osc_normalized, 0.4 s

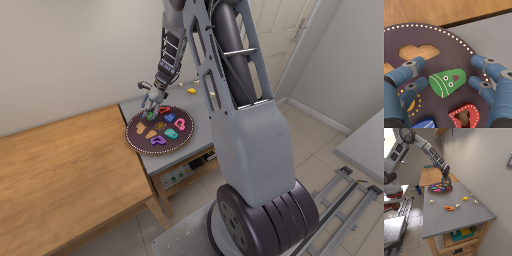R 899 54 58, 14 54 -83, 97 -24 1, 68, tips 18 -42 146, 18 42 147, -18 41 146, -18 -41 147. Camera 303 149 517, 60 -36 -72, -51 -86 0

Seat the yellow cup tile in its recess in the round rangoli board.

[0.137, -0.382, 0.132, -0.001, -0.002, -0.016, 0.06, 0.000, 0.006, 0.000, 0.000, -0.013, -0.001, 0.000, -0.009, -0.001, 0.000, 0.012, -0.001]
